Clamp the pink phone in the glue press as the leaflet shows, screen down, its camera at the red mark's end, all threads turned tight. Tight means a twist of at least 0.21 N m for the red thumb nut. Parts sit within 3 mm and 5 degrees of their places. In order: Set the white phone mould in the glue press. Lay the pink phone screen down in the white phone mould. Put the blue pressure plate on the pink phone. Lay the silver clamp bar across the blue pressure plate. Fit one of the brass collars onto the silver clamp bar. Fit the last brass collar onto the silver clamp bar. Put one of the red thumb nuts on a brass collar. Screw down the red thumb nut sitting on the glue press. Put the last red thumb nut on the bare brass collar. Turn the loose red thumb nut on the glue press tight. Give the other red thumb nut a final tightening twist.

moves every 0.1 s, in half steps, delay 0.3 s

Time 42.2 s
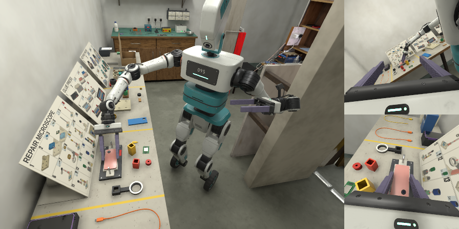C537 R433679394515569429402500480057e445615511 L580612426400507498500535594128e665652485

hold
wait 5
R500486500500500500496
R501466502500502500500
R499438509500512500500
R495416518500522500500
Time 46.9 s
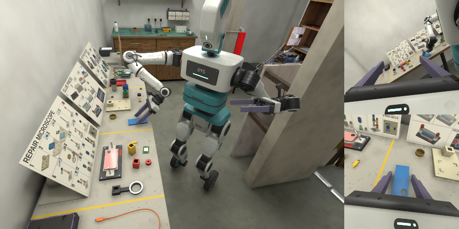C537 R450683478431570480473500596069e439600523 L580612426400507498500535594128e665652486

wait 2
R500500500500500500460
R500500500500500500460
R500500500500500500460
hold
R500500500500500500460
R500500500500500500490
R500498500500500500490
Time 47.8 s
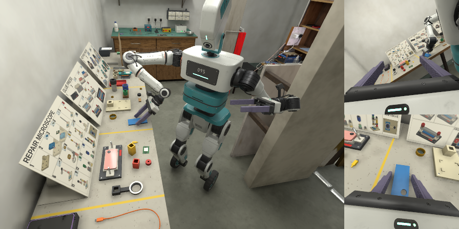C537 R450684477431570480472500596066e439601523 L580612426400507498500535594128e665652486

R500484500500500500490
R499468496500498500500
R489452474500490500500e497456518
R477440449501480502500e498444526
R469436430500472500500e497446543
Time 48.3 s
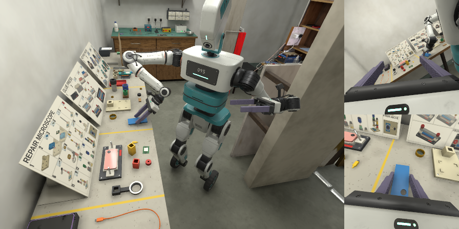C537 R450682477431570480472500596055e439600523 L580612426400507498500535594128e665652486

R466438421498468501500e499452547
R464442417498466501500e500460544
R464444415500464500500e502468539
R463444413500464500500e504474530
R465446413498464501500e504476524
